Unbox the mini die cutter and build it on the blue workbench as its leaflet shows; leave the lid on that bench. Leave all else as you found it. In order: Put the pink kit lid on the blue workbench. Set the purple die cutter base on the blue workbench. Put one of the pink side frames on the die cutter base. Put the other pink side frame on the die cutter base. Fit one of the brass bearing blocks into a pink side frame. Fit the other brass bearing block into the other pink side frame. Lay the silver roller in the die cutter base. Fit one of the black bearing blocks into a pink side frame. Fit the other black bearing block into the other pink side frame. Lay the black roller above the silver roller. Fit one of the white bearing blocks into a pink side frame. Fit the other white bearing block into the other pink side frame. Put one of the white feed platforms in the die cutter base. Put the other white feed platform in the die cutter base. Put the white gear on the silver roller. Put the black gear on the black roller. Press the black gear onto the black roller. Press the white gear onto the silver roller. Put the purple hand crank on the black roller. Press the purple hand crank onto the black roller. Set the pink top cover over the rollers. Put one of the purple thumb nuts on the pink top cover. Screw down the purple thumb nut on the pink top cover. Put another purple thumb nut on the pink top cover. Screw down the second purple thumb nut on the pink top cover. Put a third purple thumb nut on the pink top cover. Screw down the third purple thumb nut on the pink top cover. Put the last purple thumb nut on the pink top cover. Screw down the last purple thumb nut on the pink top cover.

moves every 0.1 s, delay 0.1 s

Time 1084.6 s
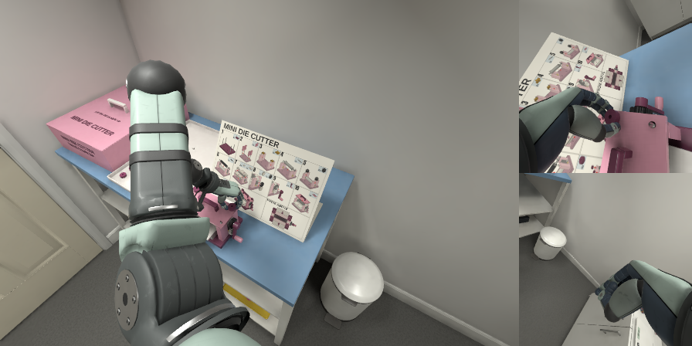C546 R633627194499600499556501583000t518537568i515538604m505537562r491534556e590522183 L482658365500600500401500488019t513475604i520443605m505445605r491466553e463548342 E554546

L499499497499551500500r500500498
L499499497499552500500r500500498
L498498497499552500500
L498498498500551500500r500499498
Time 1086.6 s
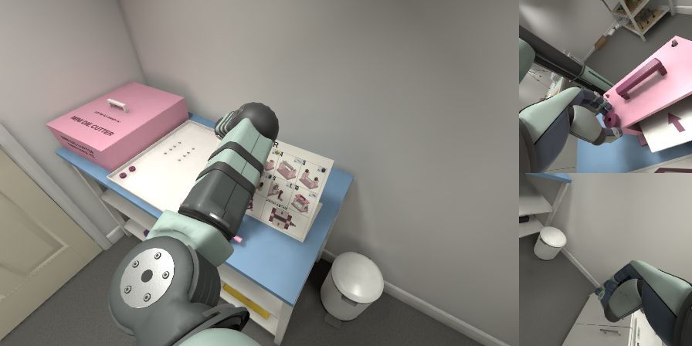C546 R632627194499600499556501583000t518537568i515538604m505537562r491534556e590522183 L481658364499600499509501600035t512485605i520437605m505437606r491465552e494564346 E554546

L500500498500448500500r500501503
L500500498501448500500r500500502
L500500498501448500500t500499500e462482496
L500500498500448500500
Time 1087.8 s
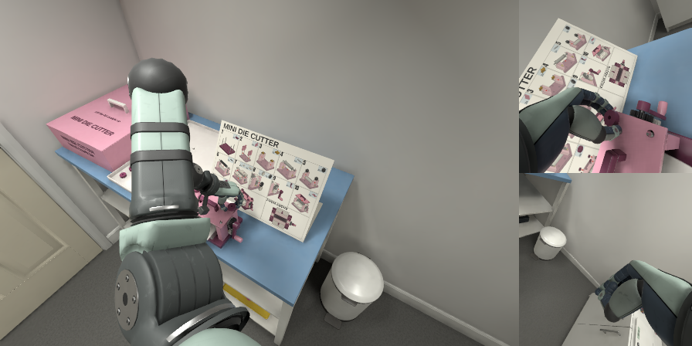C546 R633627194499600499556501583000t518537568i515538604m505537562r491534556e590522184 L482658365500600498421499439025t513479605i520441605m505442606r491466555e463544341 E554546

L499499500501469501500t500496500i500504500m500501499
Lt500501500i500502500
L499499500500515500500t501496499m500503499
L499499499500537499500t502490497i499503499m500506498r500500498e492509503
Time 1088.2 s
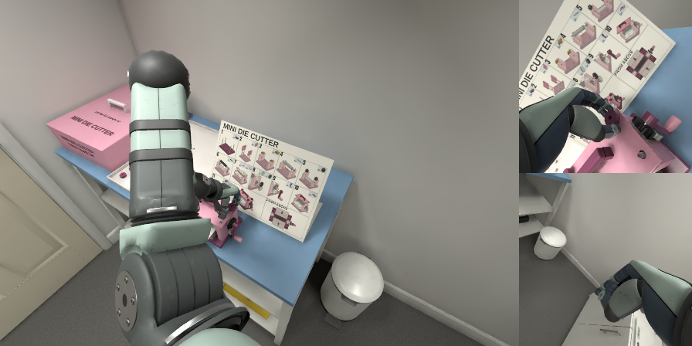C546 R632627194499600499556501583000t518537568i515538604m505537562r491534556e590522184 L481657365499600499433498425022t512478605i520443605m505444605r491466555e464543341 E554546

L499500499500547499500t501492498i500502499m500505499
L499499499500549499500t500492498i500504499r500500498
L499499498500550500500m500505499r500500498
L500499498500551500500i499505499r500500498
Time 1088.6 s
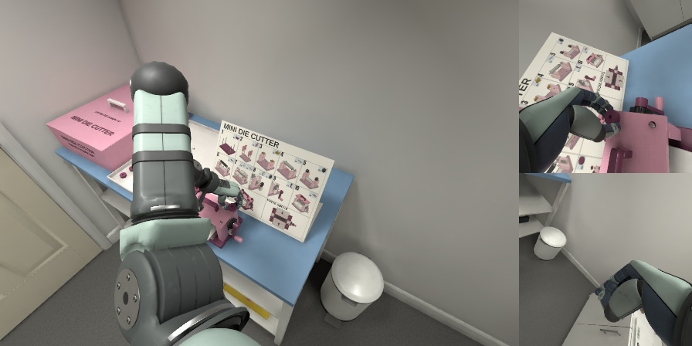C546 R633627194500600499556501583000t518537568i515538604m505537562r491534556e590522183 L482658365500600499401500488020t513476604i520442605m505445605r491466553e464548343 E554546

L499499497500552500500t500492498m500506498r500500498
L499499497499552500500t500491498i499506499r500500498
L498499498499551500500t500490497r500500498
L498498498499551500500t501489497m500507498r500499498
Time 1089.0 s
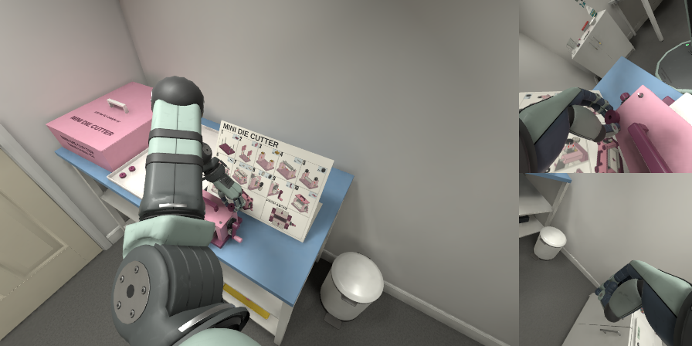C546 R632627194499600499556501583000t518537568i515538604m505537562r491534556e590522183 L482658365500600499420501560019t513476604i520443605m505445605r491466550e469556346 E554546

L498498497500551500500m500507497r500499498
L498498497500551500500i499507498r500499498
L498498498500551501500r500499498
L498498498500551501500
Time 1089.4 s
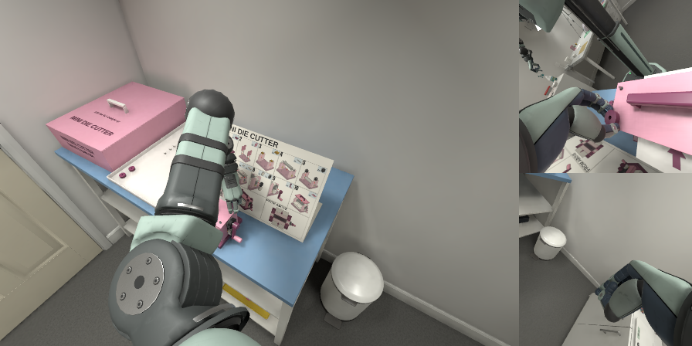C546 R632627194499600499556501583000t518537568i515538604m505537562r491534556e589522183 L481658364501600499484501599019t512476604i519443605m506445605r491465548e485563347 E554546

L498497498500550501500
L498497499500548501500t501492498i500504499m500506498e564514479
L498497499500545501500t501497500i500501500m500502500
L498496499500539500500t500499500i500499500m500499500
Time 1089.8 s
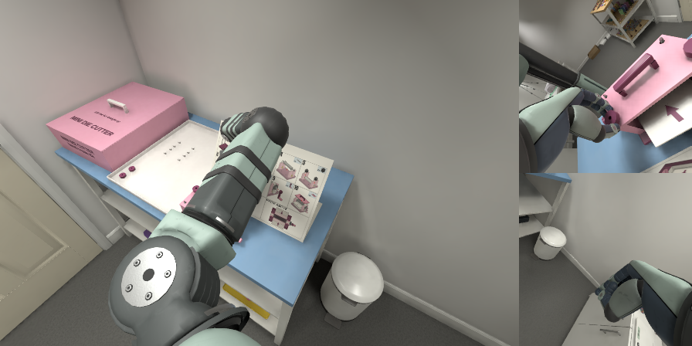C546 R632627194499600499556501583000t518537568i515538604m505537562r491534556e589522183 L481658364500600498553502585020t512477604i520443605m506445605r491464547e512569339 E554546

L498496500501526500500t500500499
L499498500501513500500i500499500m500498500
L499499500t500500499i500499500
Lt500502500i500497500m500497500
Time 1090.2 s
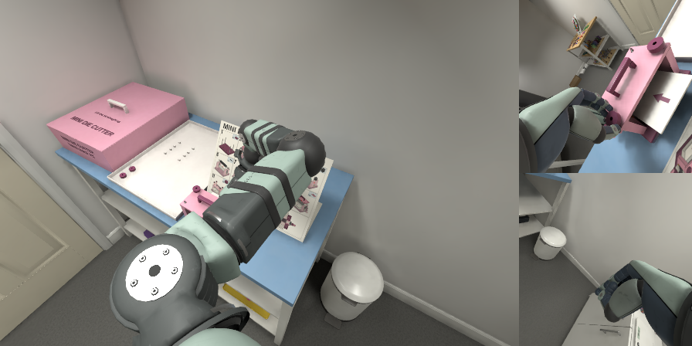C546 R632627194499600499556501583000t518537568i515538604m505537562r491534556e589522183 L481658364499600499573501568024t512479604i519442605m505443606r491464547e522574333 E554546

Lt500506500i500494500m500494499r500501503
Li500496500r500501504
Lm500497500r500501504
Lt501501500r500501505
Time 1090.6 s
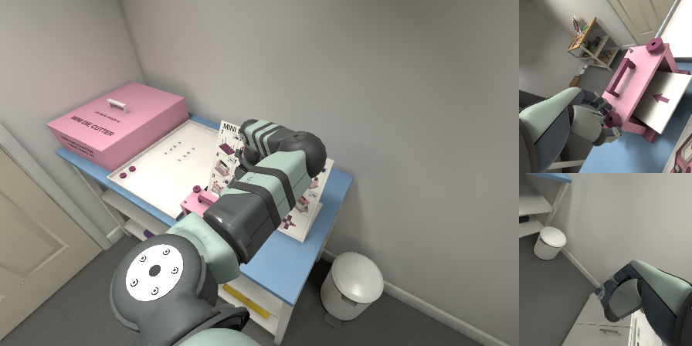C546 R632627194499600499556501583000t518537568i515538604m505537562r491534556e589522183 L481658364499600499573501569034t512484604i520437605m506437605r491465551e523574333 E554546

L499500499500493500500r500501504
L498500500500479500500r500501504
L497500500500466500500e451478530
L497501500500458500500
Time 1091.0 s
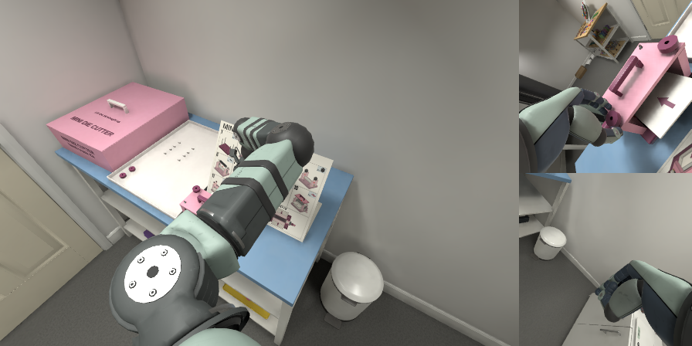C546 R632628194499600499556501583000t518537568i515538604m505537562r491534556e589522183 L481658364499600499551502586034t513484604i520437605m506437606r491467555e511569340 E554546

L498501500501453500500
L498500499501449500500
L499499498500448500500
L500500498500448500500
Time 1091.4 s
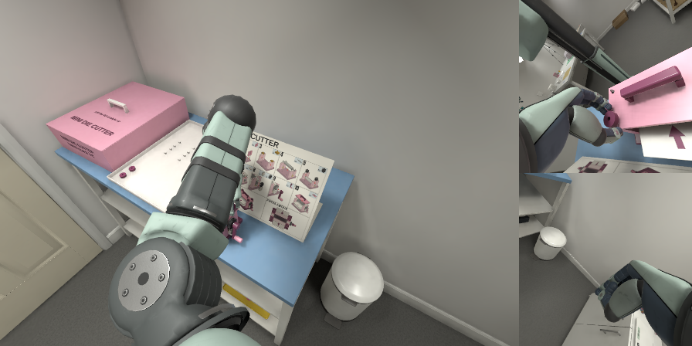C546 R632627194499600499556501583000t518537568i515538604m505537562r491534556e590522183 L481658364500600499480501598034t513484604i520437605m506437606r491467556e484562347 E554546

L500500498501448500500
L500500498501448500500
L499500498500448500500
L499499498500448500500e475481492
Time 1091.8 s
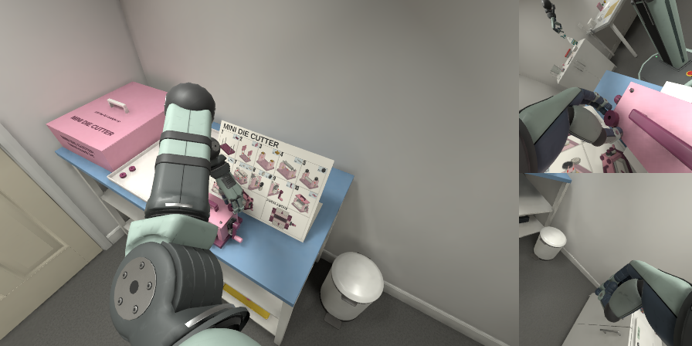C546 R633627194499600499556501583000t518537568i515538604m505537562r491534556e590522183 L481658365500600499417501555034t513484604i520437605m506437606r491467556e469556346 E554546

L499499499500448500500
L500499499501449500500
L500500499501449501500t500498501i500504500m500504500
L500499500501449501500t500496501i500505500m500506500
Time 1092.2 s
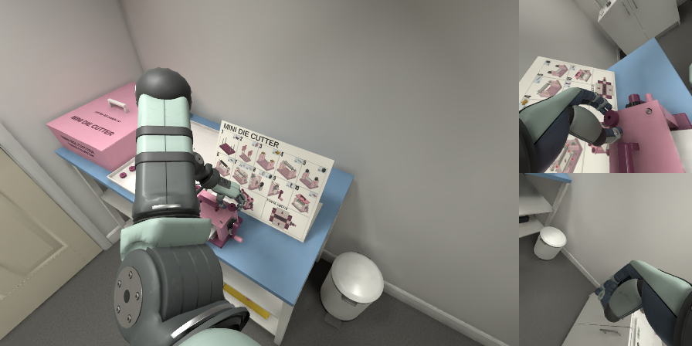C546 R633627194500600499556501583000t518537568i515538604m505537562r491534556e590522183 L482658365500600499402500481033t513483604i520438605m506438606r491467556e463548343 E554546

L500499500501450500500t500496500i500505500
L499499500501451500500t500495500i500505500m500506500
L499499500500461500500t500494500i500505500m500506500
L499499500500478500500i500501500m500501500
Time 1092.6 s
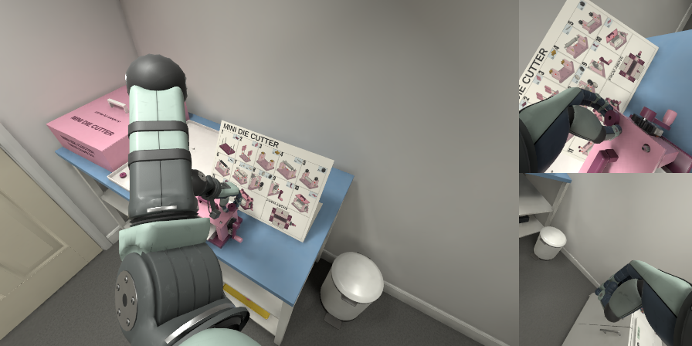C546 R633627194499600499556501583000t518537568i515538604m505537562r491534556e590522184 L482658365500600499436499423022t513478605i520443606m506444606r491467556e464543341 E554546

L499500500501502500500t500498499i500502499m500502499e497501500
L499500499501527500500t501494498i500504499m500504498r500500499e492506501
L499499500500543500500t502489496i499507498m499507497r500500497
L498499499500549500500t501487496i499507498
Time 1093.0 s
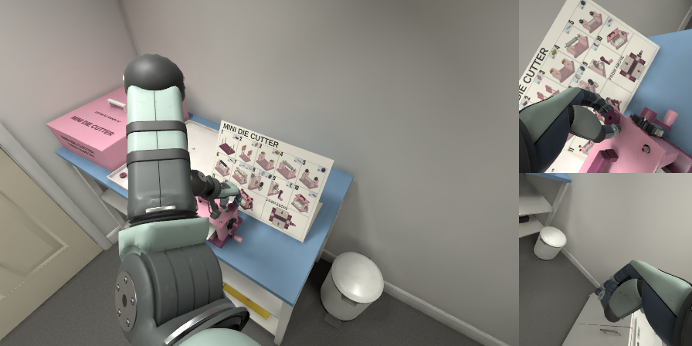C546 R633627194499600499556501583000t518537568i515538604m505537562r491534556e590522184 L482658365500600499417499444020t513477604i520444605m505445605r491467555e462544341 E554546

L499499499500550500500t500490497
L499499498500551500500t500490497i499509498m500506498r500500498
L499499498500552500500t500489497r500500498
L498499498499551500500r500500498
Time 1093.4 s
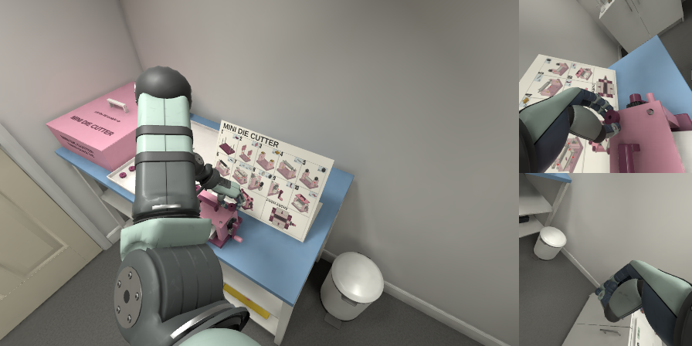C546 R633627194499600499556501583000t518537568i515538604m505537562r491534556e590522183 L482658365500600500401500517019t513476604i520444606m505446605r491466552e464551344 E554546

L498498498499551500500t500489497r500500498
L498498498499552500500
L498498498500552500500r500499498
L498498498500551500500
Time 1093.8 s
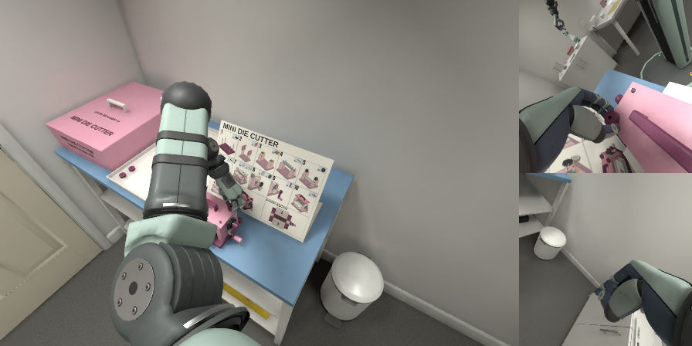C546 R632627194499600499556501583000t518537568i515538604m505537562r491534556e589522183 L481658364500600499441501581019t512476604i520444606m505445606r491466550e473559347 E554546

L498498499500551501500
L498498499500551501500m500507497r500499498
L498497499500551501500
L498497499500550500500
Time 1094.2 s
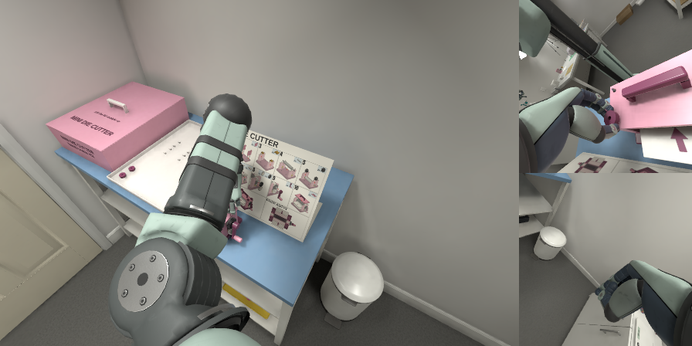C546 R632627194499600499556501583000t518537568i515538604m505537562r491534556e589522183 L481658364500600499513501599019t511476604i520444606m505445606r491465547e494565346 E554546

L499497499500547500500t502494499i500504499m500504499e566513476
L499496499500542501500t500499500i500499500m500500501r500501501
L499496500501532500500t500500499m500499500
L499497500501519500500t500500499i500499500m500499500
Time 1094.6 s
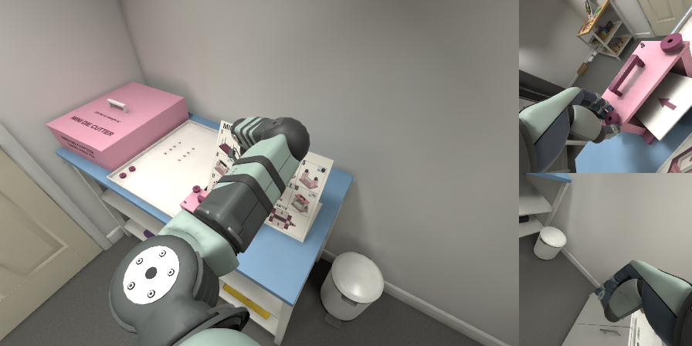C546 R632627194499600499556501583000t518537568i515538604m505537562r491534556e589522183 L481658364500600498567502574022t511478604i520443606m505444607r491466548e519571335 E554546

L499499500500501500500i500499500m500499499e501509499
L498500500500482500500t500501500i500499500m500499499e476494517
L497501500500467500500t500505500i500495499m500495499e451479528
L497501500500457500500t501507501m500494500r500500504
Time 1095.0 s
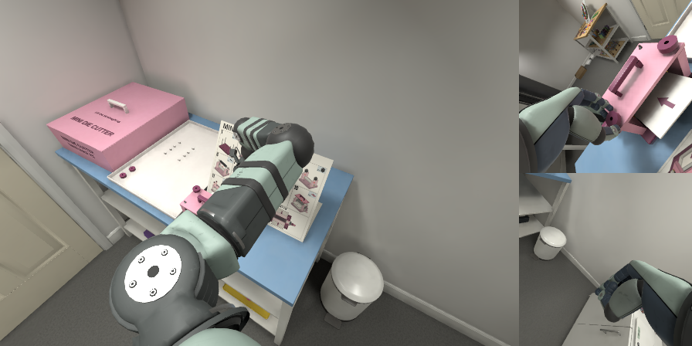C546 R632628194499600499556501583000t518537568i515538604m505537562r491534556e589522183 L481658364499600498551502586025t511479604i520441606m505442605r491466548e511569340 E554546

L498501500501452500500i500496500r500501505
L499500499501450500500t501502501r500501505
L500499498500448500500r500500504
L500500498500447500500
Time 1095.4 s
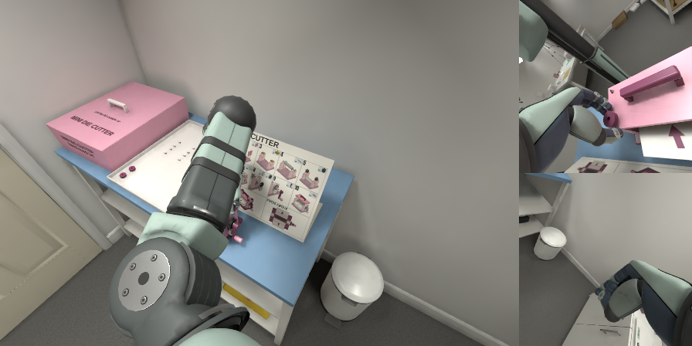C546 R632627194499600499556501583000t518537568i515538604m505537562r491534556e590522183 L481658365500600498480501598035t512484605i520437606m505437606r491467554e484563348 E554546

L500500498501448500500
L500500498501448500500e464482495
L499499498500448500500
L499499498500448500500
